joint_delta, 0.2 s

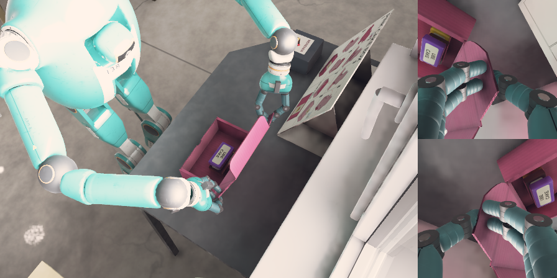R joints 66 47 -36 66 86 -81 -126, 606 -211 147, 11 46 -88, -86 49 15, 2, tips 0 -14 144, 12 3 145, -12 7 146. L joints 80 39 -57 61 95 -70 -119, 616 81 147, 8 -47 -88, 88 44 -16, 1, tips 0 8 144, 12 -9 146, -12 -12 145. Torso joints 467. Base. Camera 916 -529 1185, -35 38 -86, 84 53 -11

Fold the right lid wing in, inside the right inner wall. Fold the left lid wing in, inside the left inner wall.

R492511500535489505559498t500510495i500492497m500488494 L496516496540484512563499t500488494i500512495m500508497
